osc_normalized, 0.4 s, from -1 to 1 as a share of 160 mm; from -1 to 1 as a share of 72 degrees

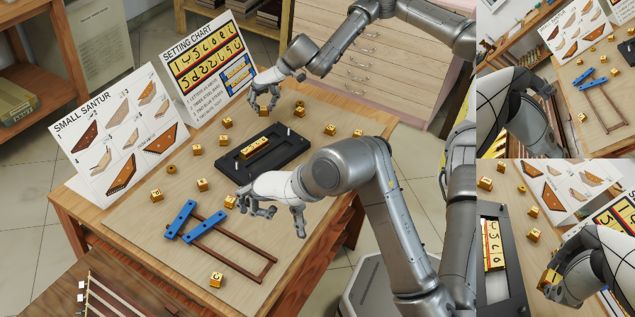R 685 5 931, -1 0 -100, 87 49 -1, 20, tips 16 33 134, 25 69 135, 7 69 135, -11 46 60. L 380 557 1154, 0 0 -100, -100 0 0, 104, tips 9 10 133, 26 -112 135, 6 -113 135, -11 -43 72. Base. Camera 163 1063 1843, 36 -62 -70, -86 -50 0

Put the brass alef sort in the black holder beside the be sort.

[-0.043, 0.654, 0.002, 0.001, -0.002, -0.373, 0.89, 0.000, 0.000, 0.000, 0.000, 0.000, 0.000, 0.000, 0.000, 0.000, 0.000, 0.000, 0.000, 0.000, 0.003, -0.002, 0.000, 0.000, 0.000, -1.00, 0.000, 0.000, 0.000, 0.000, 0.000, 0.000, 0.000, 0.000, 0.000, 0.000, 0.000, 0.000, 0.000, 0.000, 0.000]
